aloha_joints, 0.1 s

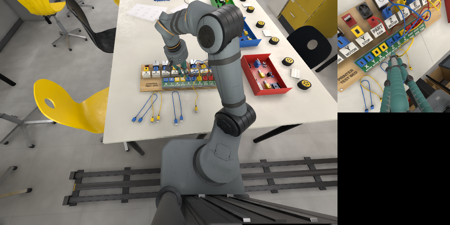R joints 25 -63 31 90 -42 81 9, 541 80 124, 9 -32 -94, 24 -91 33, 18. Torso joints 635. Base. Head 0 63. Camera 3 169 699, 45 0 -89, 0 -100 0
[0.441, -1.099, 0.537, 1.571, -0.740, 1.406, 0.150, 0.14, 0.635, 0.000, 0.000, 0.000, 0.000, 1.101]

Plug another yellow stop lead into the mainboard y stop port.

[0.312, -0.981, 0.672, 1.429, -0.855, 1.543, 0.241, 0.00, 0.635, 0.000, 0.000, 0.000, -0.001, 1.101]
